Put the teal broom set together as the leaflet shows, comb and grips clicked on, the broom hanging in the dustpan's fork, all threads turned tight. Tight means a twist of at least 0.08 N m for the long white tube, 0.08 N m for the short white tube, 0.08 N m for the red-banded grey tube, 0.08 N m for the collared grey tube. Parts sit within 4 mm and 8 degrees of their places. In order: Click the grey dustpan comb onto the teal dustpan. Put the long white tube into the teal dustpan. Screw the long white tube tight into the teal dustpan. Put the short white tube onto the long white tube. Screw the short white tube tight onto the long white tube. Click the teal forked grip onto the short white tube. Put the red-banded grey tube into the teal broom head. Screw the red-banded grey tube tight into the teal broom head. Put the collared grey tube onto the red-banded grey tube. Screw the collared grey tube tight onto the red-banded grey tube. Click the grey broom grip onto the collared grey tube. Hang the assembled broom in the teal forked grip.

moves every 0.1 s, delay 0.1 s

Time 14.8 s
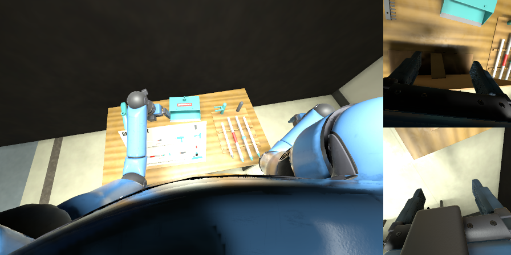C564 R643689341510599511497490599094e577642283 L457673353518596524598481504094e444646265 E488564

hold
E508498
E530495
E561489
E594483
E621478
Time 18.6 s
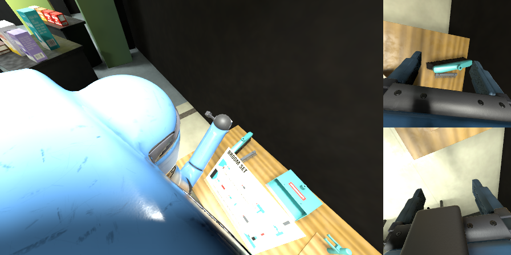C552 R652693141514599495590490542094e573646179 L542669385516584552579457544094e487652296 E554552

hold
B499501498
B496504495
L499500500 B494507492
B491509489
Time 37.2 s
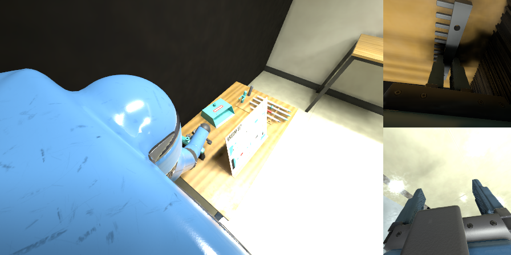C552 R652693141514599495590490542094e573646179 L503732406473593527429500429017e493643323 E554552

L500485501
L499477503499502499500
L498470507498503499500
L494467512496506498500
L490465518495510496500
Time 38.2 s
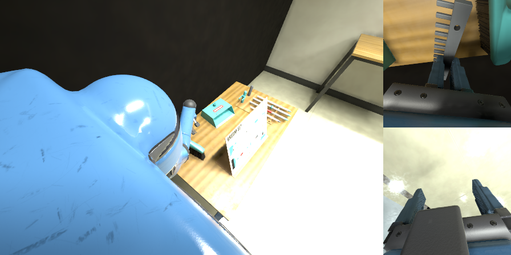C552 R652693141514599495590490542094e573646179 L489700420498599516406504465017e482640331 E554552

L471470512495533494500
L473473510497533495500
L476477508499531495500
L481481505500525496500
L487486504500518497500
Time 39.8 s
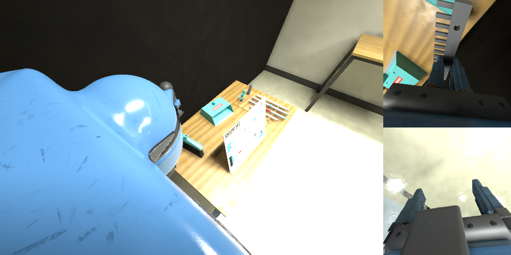C552 R652693141514599495590490542094e575646177 L474685425517598506406515530017e473631340 E554552

B502452509
B503448510
B503443511
B503439512
B504437512
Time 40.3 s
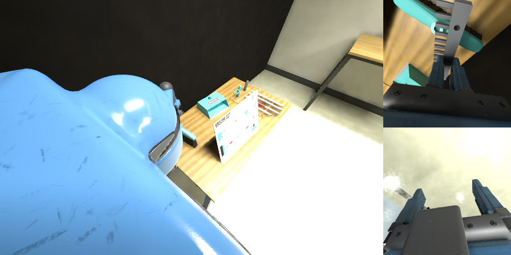C552 R652693141514599495590490542094e576646176 L474685425517598506406515530017e474632339 E554552

B504436512
B503436512
B503437512
B503440512
B503442511
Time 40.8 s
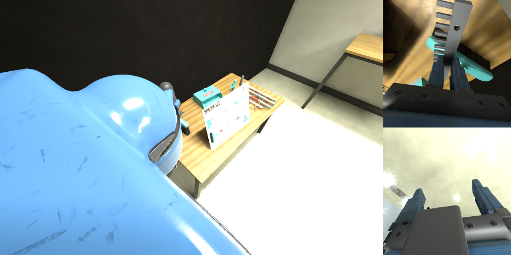C552 R652693141514599495590490542094e575646177 L474685426517598506406514530017e473632340 E554552

B503446510
B503451510
B502458509
B502464507
B501471505
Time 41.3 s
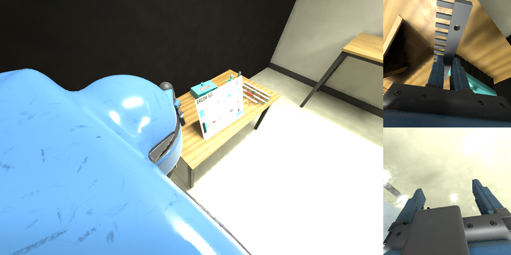C552 R652693141513599495590490542094e574646179 L473684426517598506406514530017e472632342 E554552

B501479504
B501487503
hold
B501499500
B503501501
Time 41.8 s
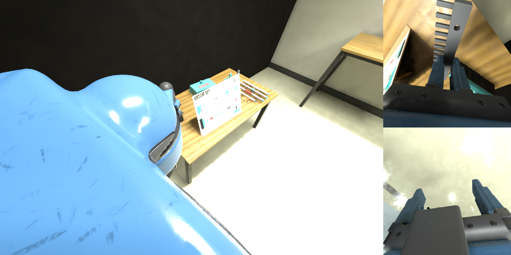C552 R652693141513599495590490542094e573646180 L473684426517598506406514530017e471632343 E554552

B506501502
B508501503
B511500504
B513501505
B516501505
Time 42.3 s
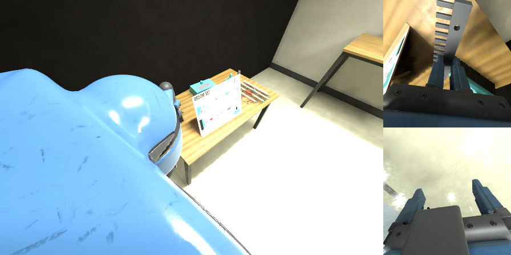C552 R652693141514599495590490542094e574646180 L474685426517598506406514530017e472632343 E554552

B518502506
B520502507
B522502508
B524502508
B526502509
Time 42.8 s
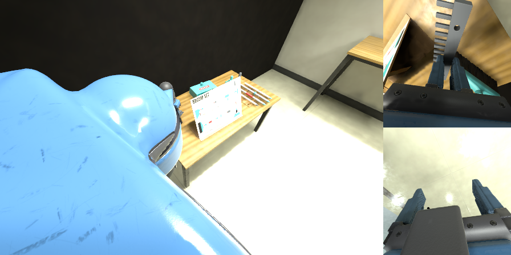C552 R652693141514599495590490542094e573646179 L474685425517598506406514530017e472632342 E554552

B528502510
B530503511
B532503511
B533503512
B535503513
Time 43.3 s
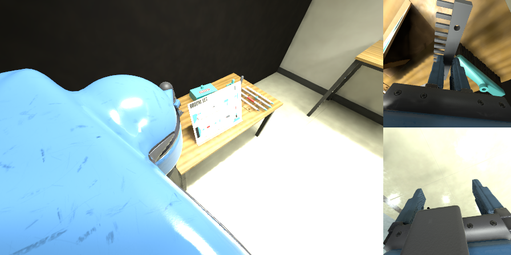C552 R652693141514599495590490542094e575646181 L474685425517598506406514530017e473632344 E554552

B536503513
B537503513
B538504514
B540504514
B541504514
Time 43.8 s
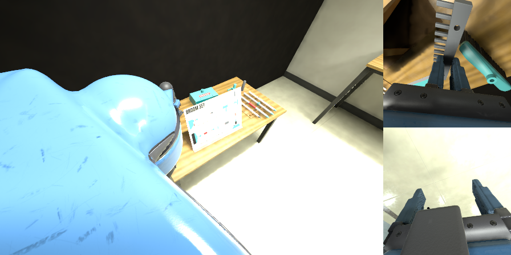C552 R652693141514599495590490542094e575646181 L474685426517598506406514530017e473632344 E554552

B542504515
B542504515
B543504515
B543504515
B543504516
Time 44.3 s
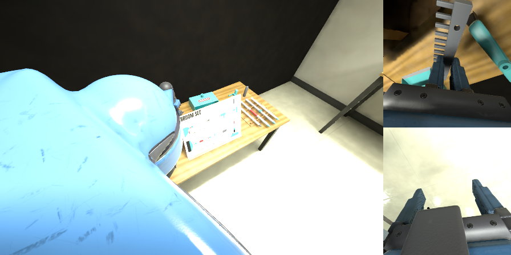C552 R652693141514599495590490542094e575646182 L474685426517598506406514530017e473632344 E554552

B543504515
B544504515
B543504515
B543504516
B543504515
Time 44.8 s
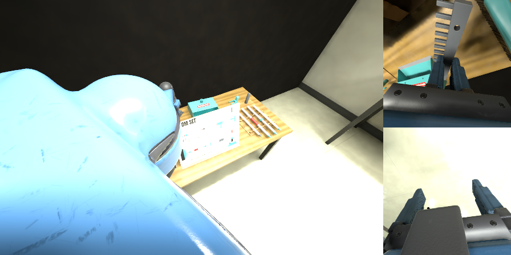C552 R652693141514599495590490542094e575646181 L473685425517598506406514530017e473632344 E554552

B542504515
B541504515
B540504515
B539503514
B538503513
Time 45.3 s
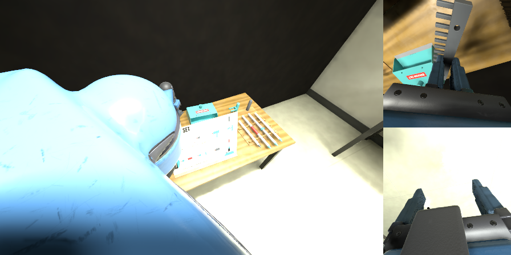C552 R652693141514599495590490542094e573646179 L473685425517598506406514530017e472632342 E554552

B537503513
B536503513
B535503512
B533503511
B531503511
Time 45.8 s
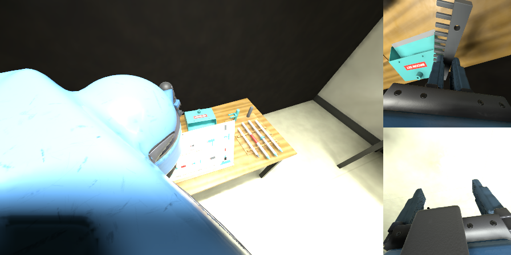C552 R652693141514599495590490542094e574646181 L473685425517598506406514530017e472632343 E554552

B529503511
B527503510
B525502509
B523502508
B522502507
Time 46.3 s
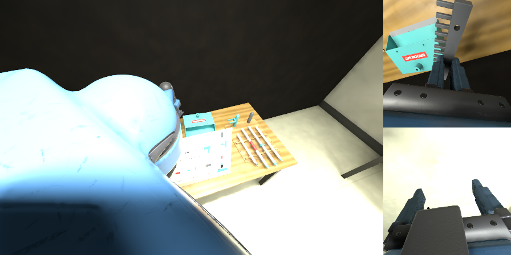C552 R652693141514599495590490542094e574646180 L474685425517598506406514530017e472632343 E554552

B520502507
B517501506
B514501505
B512501504
B510501504
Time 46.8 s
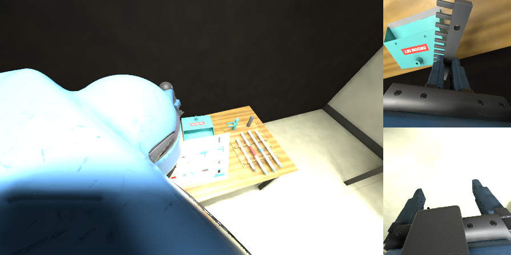C552 R652693141514599495590490542094e573646180 L473685425517598506406514530017e472632343 E554552

B508500503
B505500502
hold
hold
hold
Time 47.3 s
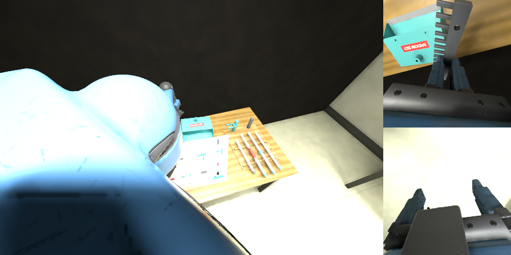C552 R652693141514599495590490542094e573646179 L473685425517598506406514530017e471632342 E554552

L510504499501509499500
L523511499501519497500
L537517498503529496500
L546520497505538495500
L552523494509543493500
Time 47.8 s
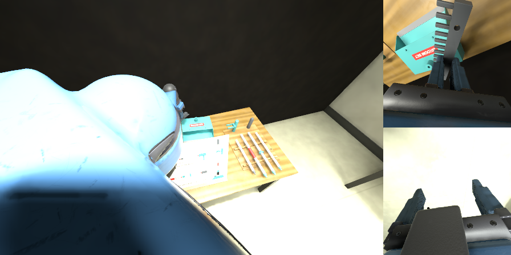C552 R652693141514599495590490542094e573646179 L483689425522598503418517554017e474631343 E554552

L554524493512543492500
L548525493513537493500
L538523494513529495500
L524521496511518496500
L513518497507509497500
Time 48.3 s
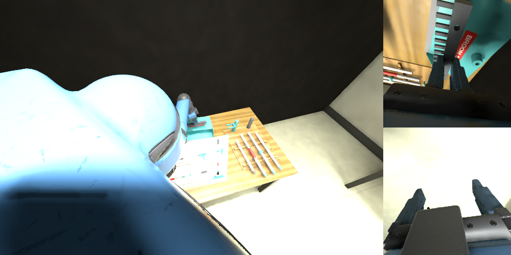C552 R652693141514599495590490542094e573646179 L511704421535593503481504598017e483633341 E554552

L505513498503504499500
L501509500
hold
L499501500
hold
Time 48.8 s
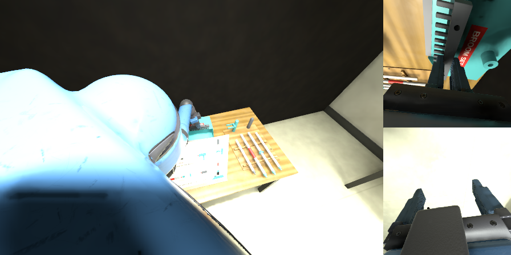C552 R652693141514599495590490542094e573646179 L513709421537593505486500599017e483632342 E554552

hold
hold
L501501500
L501503500500500499500
L501504501
L500505501
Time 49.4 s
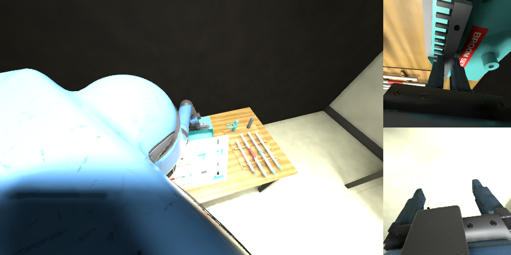C552 R652693141514599495590490542094e573646179 L513711421538592505486500599017e483631343 E554552

L500505500
L500505500
L500505500
L500505500
L500505500
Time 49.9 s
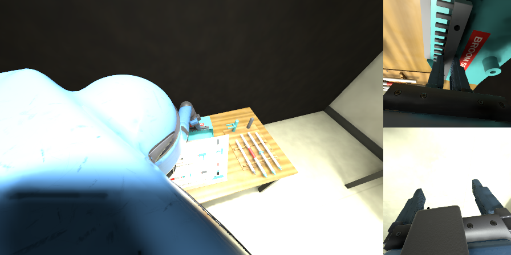C552 R652693141514599495590490542094e573646179 L513714421538592505486500599017e484630344 E554552

L500506499
L500509499499500499500
L500511499
L500513500
L500515499
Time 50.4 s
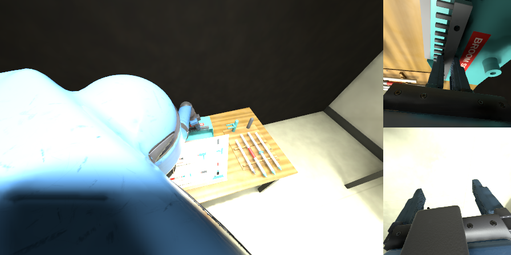C551 R652693142514599495590490542094e573646181 L513714423539592505486501599017e484628348 E554552

L500503501
hold
hold
L500502498
hold
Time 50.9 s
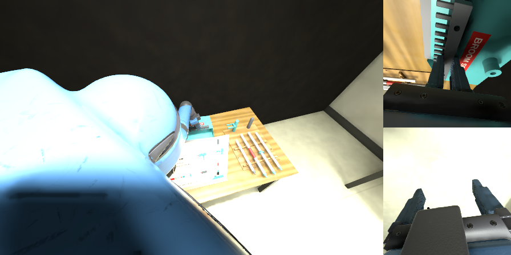C552 R652693141514599495590490542094e573646179 L513714422539592505486501599017e484628346 E554552

hold
L500501498
L500500498
L500499498
L500498499
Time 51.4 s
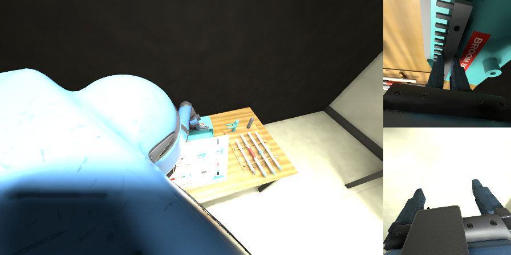C552 R652693141514599495590490542094e573646179 L513714421539592505486501599017e483629345 E554552

hold
hold
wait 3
L500498500
hold
hold
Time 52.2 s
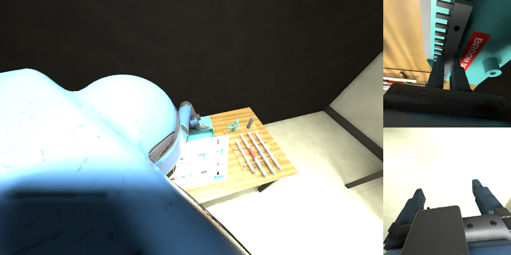C552 R652693141514599495590490542094e573646179 L513713421539592504486502599017e484629345 E554552

hold
L500500501
L500501500501500500517
L500501500
hold
hold
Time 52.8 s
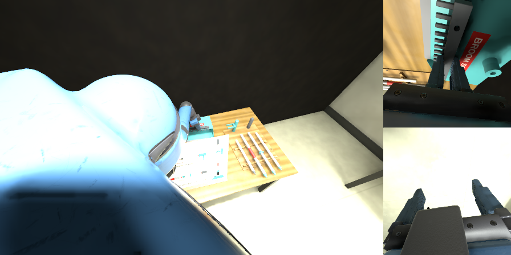C552 R652693141514599495590490542094e573646179 L514714421539592505486501599017e484629345 E554552

hold
hold
hold
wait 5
E492497
E470490
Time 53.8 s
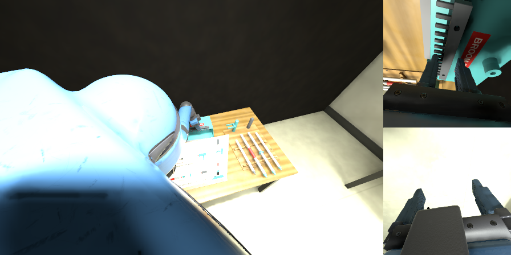C552 R652693141514599495590490542094e573646179 L513714421539592505486501599034e483629345 E554552

E438480
E405470
E380462
E368458
L500500499 E370459
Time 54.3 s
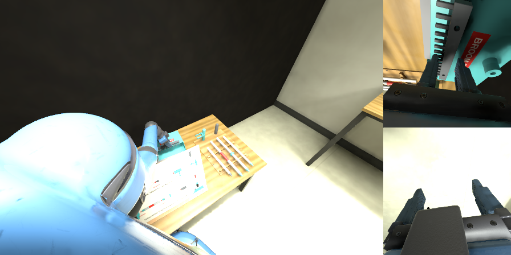C544 R676695212515599501564490576094e589648214 L432717408533592521446501584034e438632326 E529544

E387465
E417474
hold
hold
hold
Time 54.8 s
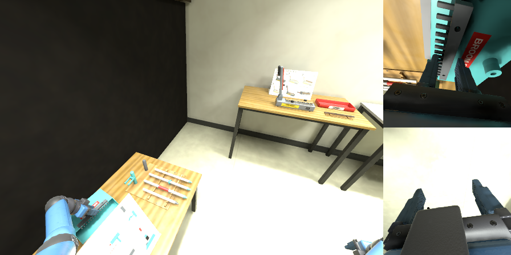C535 R663699298512599508519490598094e586651257 L356720352519592534412501548034e399635283 E501535

hold
hold
hold
hold
R493504506503506501500 L498494498
R486509514506512503500 L497487496
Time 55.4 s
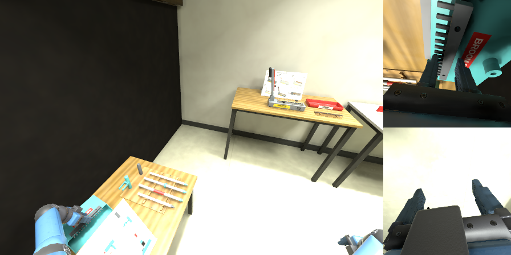C534 R662699300512599509520489597094e585652258 L354720350519592534412501547034e399636282 E500534

R478513521509519505500 L496479495499500498500
R472516527511525506500 L495471495499500496500
R469519530512527507500 L496465497499501494500
R470518529512526508500 L498465499500501493500
R475514523510521507500 L499468501501501493500
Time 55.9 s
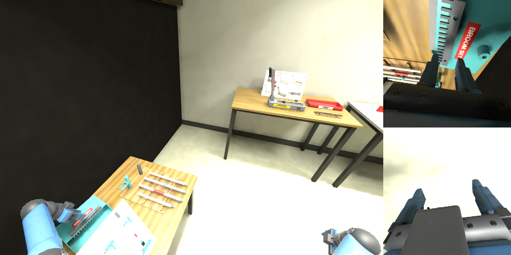C534 R647709315508597525563476574094e576655256 L352703348526591533412508547034e398636279 E500534

R482509516507515506500 L500475501501500494500
R491504508504508503500 L500486501
L500495501
R500500500
hold
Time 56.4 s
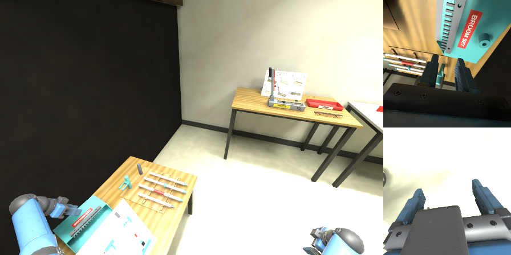C534 R641711320507595530574475562094e573656255 L352696349531589534413512547034e396635280 E500534

hold
B501499504
B503497512
B506495520
B509494528
B511492536
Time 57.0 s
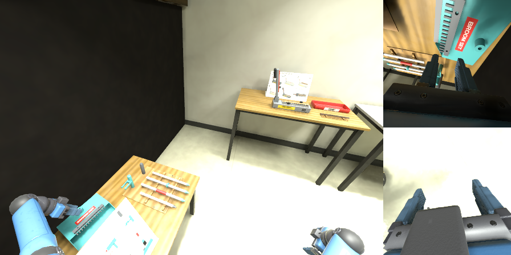C534 R642711320507595530574475562094e573656256 L352696349531589534413512547034e396635280 E500534

B513491543
B515489550
B516488557
B518487562
B520486567
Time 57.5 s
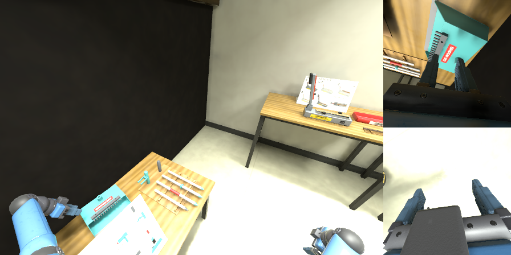C534 R642711320507595530574475562094e573656258 L352696349531589534413512547034e395635278 E500534

L500500500 B522485571
B523485575
B523484578
B524484580
B524484580
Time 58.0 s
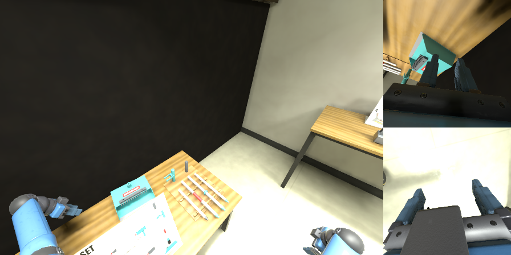C534 R642711320507595530574475562094e573656259 L352696349531589534413512547034e395635278 E500534

B524484580
B524483580
B524483579
B523484575
B522486572
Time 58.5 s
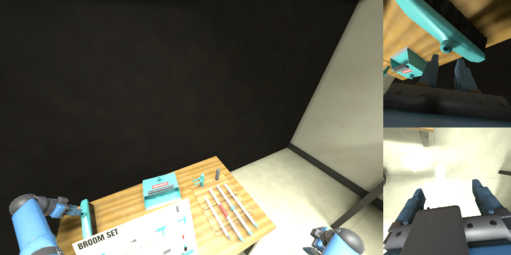C534 R641711320507595530574475562094e573656259 L352696349531589534413512547034e395635278 E500534

B520486568
B518487563
B517488558
B516489551
B513490544
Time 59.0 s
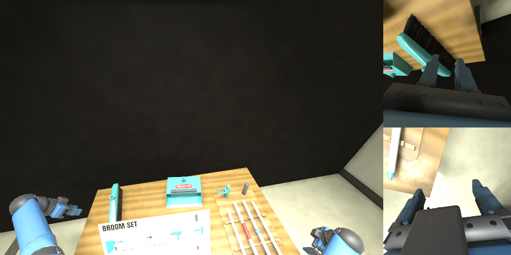C534 R642711320507595530574475562094e573656258 L352696349531589534413512547034e396635279 E500534

B511492537
B509494530
B506495522
B503497513
B501499505
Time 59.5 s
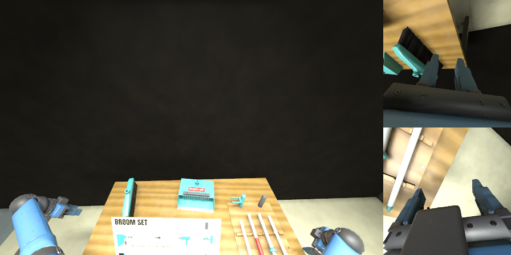C535 R642711320507595530574475562094e573656255 L352696349531589534413512547034e396635279 E500534

hold
hold
L500500500
hold
hold
R493503507502506503460
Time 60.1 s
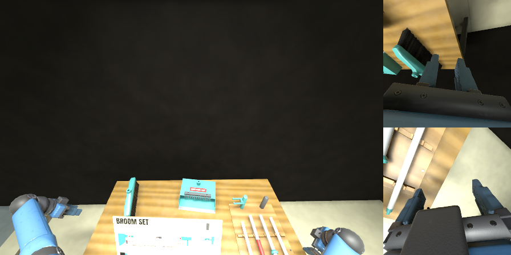C534 R642711320507595530574475562094e573656255 L352696349531589534413512547034e396635280 E500534

R484507516505512506460
R474512525508519509460
R467515531510524513500
R464517534510526516500
R464519535510526516460
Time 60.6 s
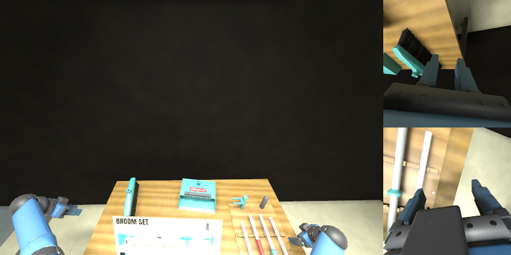C534 R629717332502592540593484532077e568657255 L352696349531589534413512547034e396635280 E500534

R471520530508521513500
R479519524506515510500
R489515517504508506500
R496511509502503502500
R499505504
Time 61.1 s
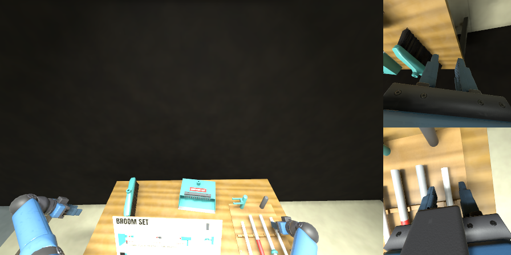C534 R617727345499587550600500502044e567656258 L352696349531589534413512547034e396635280 E500534

hold
hold
R500504502
R500508504
R500511506
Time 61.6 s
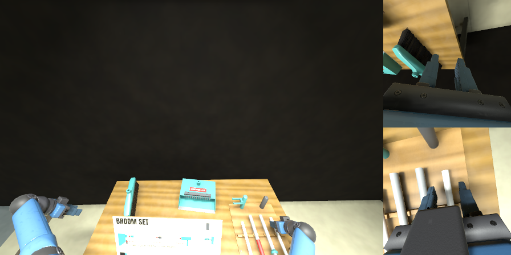C534 R617729347499586550600500501044e568656259 L352696349531589534413512547034e396635280 E500534

R500513507
R500513508
R500511507
R500508505
R500506503
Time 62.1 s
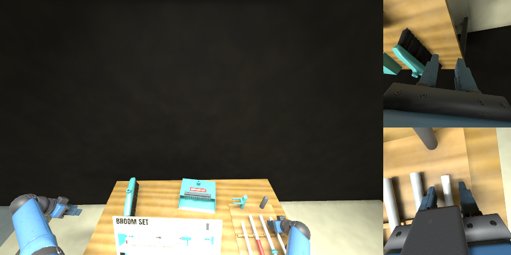C534 R617736351499586550600500501044e571654264 L352696349531589534413512547034e396635280 E500534

R500503502
hold
hold
R500500500499500500460
R500500500499500500460
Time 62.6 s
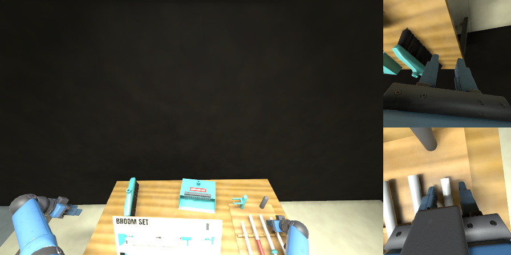C534 R617737351499587550600500501044e572654265 L352696349531589534413512547034e396635280 E500534

R500500500500500500460
R500500499500500500461
hold
hold
hold
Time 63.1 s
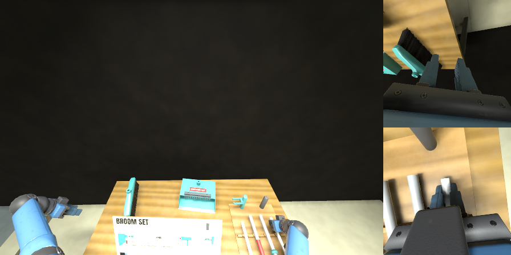C534 R617737351499587550600500501015e572654265 L352696349531589534413512547034e396635280 E500534

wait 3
R500492500 L510496505497496496500
R499483501 L521491512493490491500
R496475503502499502500 L533486519488485487500
R491469507503498504500 L542482523484481484500
R481463513505497506500 L549479527480478482500
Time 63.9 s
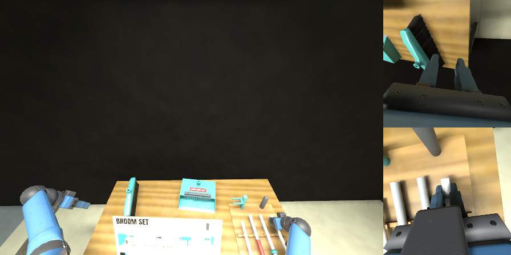C534 R615727353496586552600503503015e569655262 L366690357540587527409535523034e399633285 E500534

R472460519508496509500 L553477529478476481500
R464460524511494512500 L555475529476475482500
R458458528514493514500 L554475527475475484500
R456457529515493515500 L551476525475477486500
R456456528514494515500 L546477523477479488500
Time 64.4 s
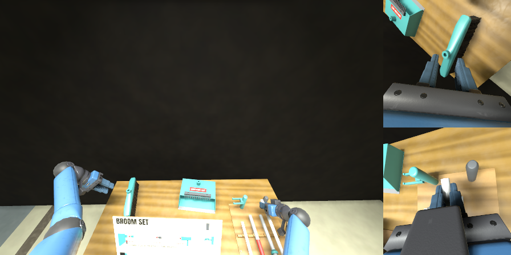C534 R595704366473569567596522515015e566656261 L395677372558580511428557461034e406626299 E500534

R456454528514494516500 L535481518482483491500
R456454527515494517500 L524487512487488493500
R457453525514494517500 L512493506493494496500
R458452524513494518500 L504498502
R461454521512494517500
